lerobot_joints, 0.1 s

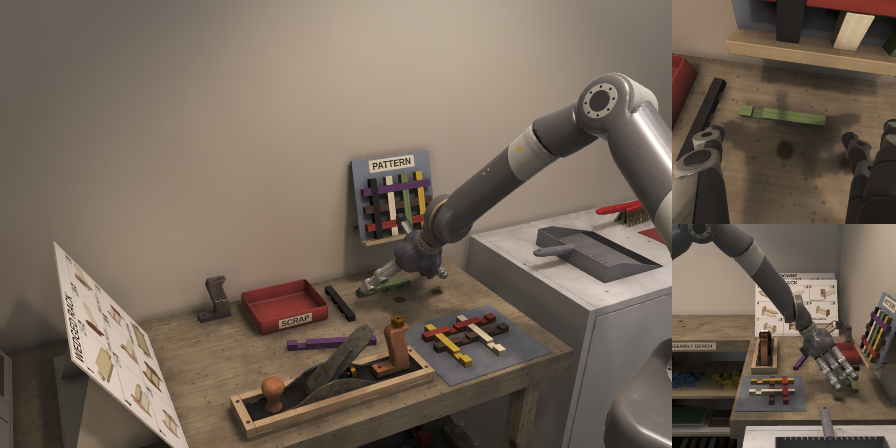R joints 36 53 29 96 86 -20 -1, 779 -184 54, 57 -15 -81, -26 -97 0, 152, tips 0 -93 176, 30 125 157, 0 91 178, -30 125 156. Torso joints 818. Base. Camera -20 894 793, 62 -67 -41, -73 -68 1
{"j1.pos": 35.7, "j2.pos": 52.6, "j3.pos": 29.0, "j4.pos": 95.7, "j5.pos": 86.1, "j6.pos": -19.8, "j7.pos": -1.0, "grip.pos": 100, "thumb_x.pos": 0.0, "thumb_y.pos": -93.0, "thumb_z.pos": 175.8, "index_x.pos": 30.3, "index_y.pos": 124.6, "index_z.pos": 157.0, "middle_x.pos": 0.0, "middle_y.pos": 90.9, "middle_z.pos": 177.7, "ring_x.pos": -30.3, "ring_y.pos": 125.3, "ring_z.pos": 156.4, "t1.pos": 818.0, "forward.pos": 0.0, "left.pos": 0.0, "turn_left.pos": 0.0}

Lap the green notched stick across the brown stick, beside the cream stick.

{"j1.pos": 32.9, "j2.pos": 55.2, "j3.pos": 29.0, "j4.pos": 89.0, "j5.pos": 96.7, "j6.pos": -24.7, "j7.pos": -6.0, "grip.pos": 100, "thumb_x.pos": 0.0, "thumb_y.pos": -92.5, "thumb_z.pos": 175.5, "index_x.pos": 30.3, "index_y.pos": 124.4, "index_z.pos": 157.9, "middle_x.pos": 0.0, "middle_y.pos": 90.6, "middle_z.pos": 177.6, "ring_x.pos": -30.3, "ring_y.pos": 125.7, "ring_z.pos": 156.0, "t1.pos": 818.6, "forward.pos": 0.0, "left.pos": 0.0, "turn_left.pos": 0.0}
